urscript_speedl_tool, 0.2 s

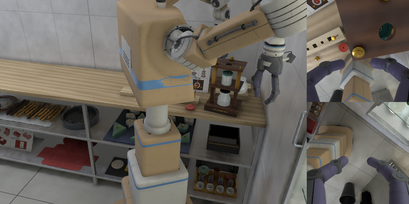R 354 418 770, 0 100 0, 30 0 -96, 33, tips 0 -25 146, 0 24 147. L 344 515 1406, 0 100 0, 80 0 -60, 40, tips 0 28 131, 0 -28 131. Base. Camera 838, 0 49 87, 100 0 0

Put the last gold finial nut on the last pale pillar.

speedl(in_tool([0.000, 0.002, 0.000, 0.00, 0.00, 0.00]), a=5) # right
rq_move(188) # right
set_thumb([0.000, 0.000, 0.000]) # right
set_index([0.000, 0.000, 0.000]) # right
speedl(in_tool([-0.105, -0.059, -0.060, -0.01, 0.01, -0.04]), a=5) # left
rq_move(173) # left
set_thumb([0.000, 0.000, 0.000]) # left
set_index([0.000, 0.000, 0.000]) # left
set_base([0.000, 0.000, 0.00])
